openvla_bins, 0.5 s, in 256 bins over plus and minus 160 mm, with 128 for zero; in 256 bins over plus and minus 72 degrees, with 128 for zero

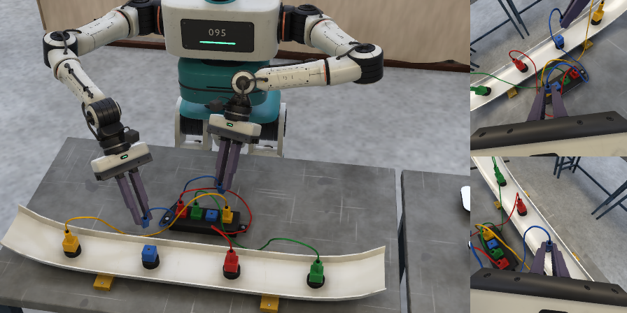R -217 143 1428, 31 93 17, -80 36 -49, 15. L -31 68 1533, -20 97 15, -83 -25 50, 15. Base. Camera 1192, -2 -75 -66

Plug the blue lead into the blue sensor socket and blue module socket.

129 157 134 118 143 122 0 109 156 143 118 106 134 0 128 128 128
